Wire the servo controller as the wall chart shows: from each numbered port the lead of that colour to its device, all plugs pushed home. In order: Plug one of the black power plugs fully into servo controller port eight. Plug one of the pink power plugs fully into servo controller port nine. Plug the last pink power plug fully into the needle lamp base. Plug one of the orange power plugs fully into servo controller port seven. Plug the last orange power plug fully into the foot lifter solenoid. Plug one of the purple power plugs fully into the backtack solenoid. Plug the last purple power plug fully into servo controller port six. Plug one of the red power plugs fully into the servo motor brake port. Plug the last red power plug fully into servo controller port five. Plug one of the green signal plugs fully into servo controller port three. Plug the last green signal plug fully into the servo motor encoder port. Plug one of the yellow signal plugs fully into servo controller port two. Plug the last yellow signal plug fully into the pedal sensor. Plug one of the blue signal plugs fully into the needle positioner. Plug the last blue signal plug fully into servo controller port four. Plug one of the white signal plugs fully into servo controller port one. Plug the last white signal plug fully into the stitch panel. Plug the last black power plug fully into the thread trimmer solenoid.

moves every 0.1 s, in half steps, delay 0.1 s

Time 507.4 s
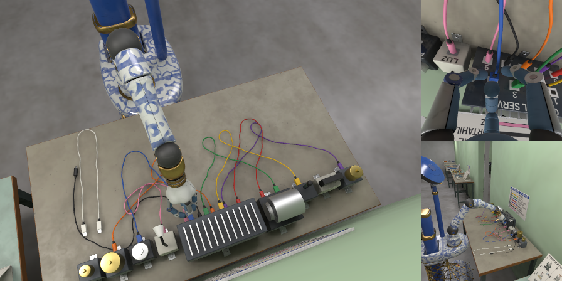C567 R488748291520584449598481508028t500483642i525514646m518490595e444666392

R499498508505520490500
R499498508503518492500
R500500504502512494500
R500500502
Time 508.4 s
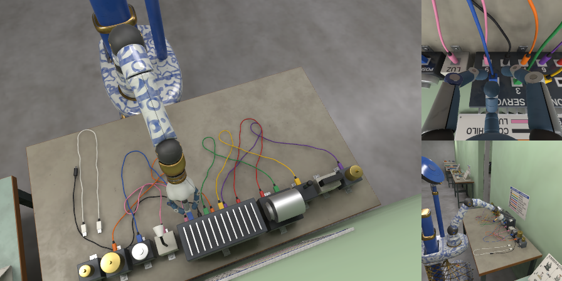C567 R488748293519584449596472490028t500483642i525514646m518490595e445665395

hold
hold
Rt500512500i488493502
Ri484490498
Ri482489495
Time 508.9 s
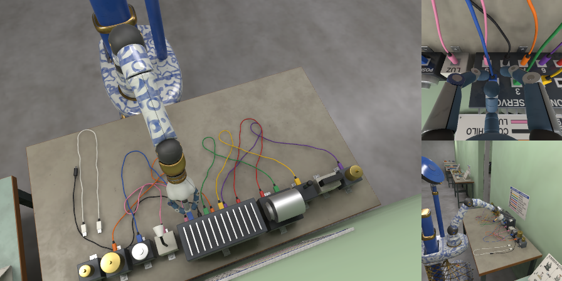C567 R488748294519584449596472490020t500489643i520511648m518490595e445665395

Rt500507497i483490492
Rt500511491i479489488
Rt500510492i478488486
Rt500510492i478488485
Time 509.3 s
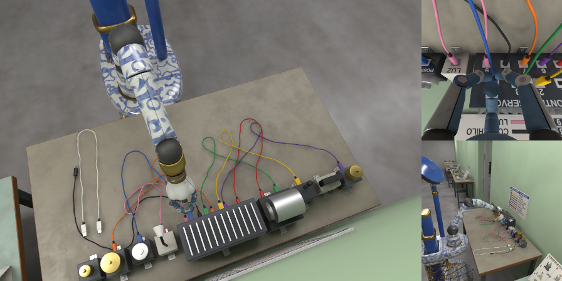C567 R488748294519584449596472490011t500493642i510507646m518490595e445665395

Rt500511491
Rt500513490
Rt500515489
hold
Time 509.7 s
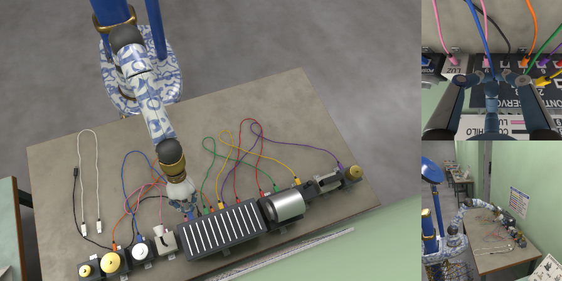C567 R488749294519584449596473490010t500494640i509508645m518490595e445665395

hold
R504494496
R508490493
R509492489
R509494485
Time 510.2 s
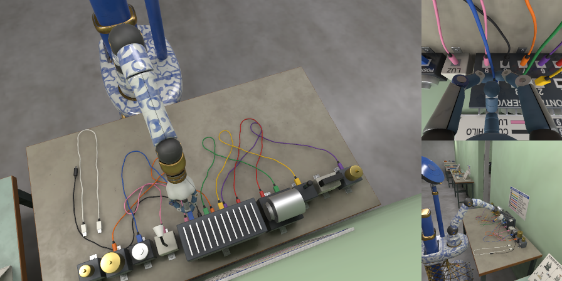C567 R488748294519584450596473490010t500494641i509508645m518490595e445665395

R511496483t500504500
R513498481t500508497
R511500481t500513493
R509500481t500520487
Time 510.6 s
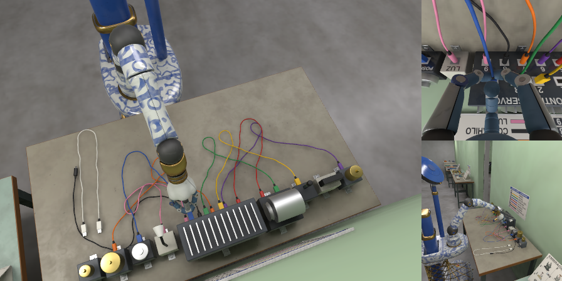C567 R489747293518584450596473490012t500491643i511505645m518490595e446665394

Rt500522485
Rt500525484
hold
hold
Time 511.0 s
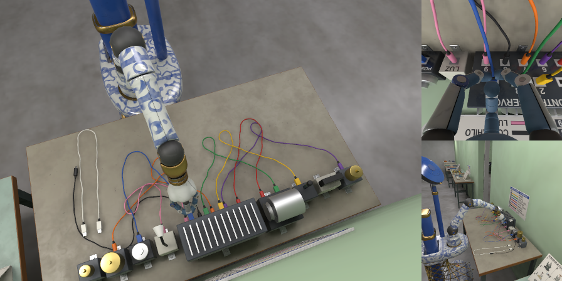C567 R489748293518585450596473490011t500492643i511506646m518490595e446666393

R509494487
hold
Rt500493500i495497496
Rt500482499i512506498
Rt500481500
